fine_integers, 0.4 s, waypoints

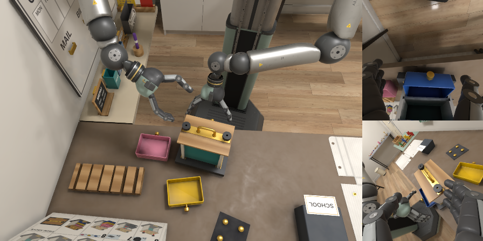R 522 -152 1060, 4 81 -58, 81 -37 -45, 89, tips 0 -54 145, 23 53 147, 0 53 147, -23 52 147. L 401 -69 840, 39 2 -92, -2 100 1, 126, tips 0 88 137, 23 -86 139, 0 -86 139, -23 -86 140. Base. Camera 911 9 1661, -47 -19 -86, -32 95 -3
52154,-15189,106008,-20136,-10084,-5683,8920,0,-5403,14513,2303,5288,14663,0,5286,14664,-2303,5229,14701,40141,-6869,83982,-200,27420,189,12610,0,8804,13709,2303,-8551,13918,0,-8617,13939,-2303,-8557,13959,0,0,0

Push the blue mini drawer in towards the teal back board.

52181,-15222,105988,-20134,-10085,-5681,8987,0,-5362,14505,2303,5335,14657,0,5289,14658,-2303,5184,14695,41561,-10204,82970,-216,26331,169,12610,0,8742,13693,2303,-8559,13909,0,-8577,13906,-2303,-8579,13910,-4,-14,2
